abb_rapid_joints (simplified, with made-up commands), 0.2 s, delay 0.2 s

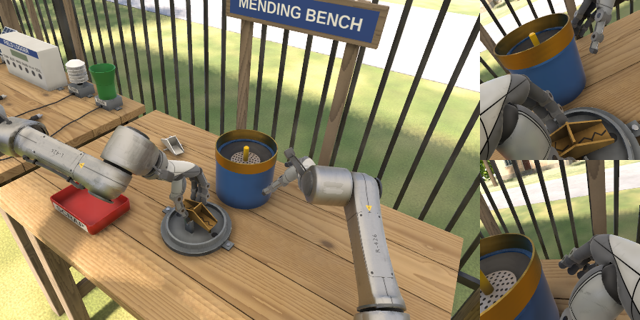R joints 51 52 -25 80 -109 55 -126, 774 -208 94, 17 70 -69, 97 -25 -1, 104, tips 9 -10 133, 25 112 135, 6 113 135, -11 113 131. L joints 84 42 -74 120 53 -74 95, 606 -50 72, -5 -22 -97, -98 19 1, 41, tips 14 -21 134, 25 -79 136, 6 -77 136, -11 -80 131. Torso joints 510. Base. Camera 107 -357 640, 75 29 -59, 40 -92 5
T_ROB_R: MoveAbsJ [51.1,52.1,-25.3,80.0,-108.7,55.3,-126.5], v10, fine, tool0;
T_ROB_R: g_MoveTo 103.7;
T_ROB_R: Set_thumb [8.8,-9.8,133.1];
T_ROB_R: Set_index [25.1,112.5,134.8];
T_ROB_R: Set_middle [6.3,112.7,134.9];
T_ROB_R: Set_ring [-11.4,113.1,131.3];
T_ROB_L: MoveAbsJ [83.7,41.9,-74.0,120.1,53.3,-73.6,94.7], v10, fine, tool0;
T_ROB_L: g_MoveTo 41.1;
T_ROB_L: Set_thumb [13.7,-21.0,134.0];
T_ROB_L: Set_index [24.5,-79.4,135.6];
T_ROB_L: Set_middle [6.3,-77.4,135.6];
T_ROB_L: Set_ring [-11.1,-79.7,131.4];
Set_torso [510.5];
Set_base [0.0,0.0,0.0];

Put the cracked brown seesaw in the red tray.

T_ROB_R: MoveAbsJ [51.1,52.0,-25.3,79.9,-108.6,55.3,-126.5], v10, fine, tool0;
T_ROB_R: Set_thumb [9.1,-9.2,133.4];
T_ROB_R: Set_index [25.1,112.7,134.8];
T_ROB_R: Set_middle [6.5,112.7,135.4];
T_ROB_R: Set_ring [-11.4,113.0,131.4];
T_ROB_L: MoveAbsJ [83.2,41.8,-74.3,120.0,52.6,-73.4,94.7], v10, fine, tool0;
T_ROB_L: g_MoveTo 26.7;
T_ROB_L: Set_thumb [15.1,-27.4,134.0];
T_ROB_L: Set_index [24.5,-69.7,135.6];
T_ROB_L: Set_middle [6.3,-68.7,135.4];
T_ROB_L: Set_ring [-11.1,-71.5,131.3];
Set_base [0.2,0.0,0.0];
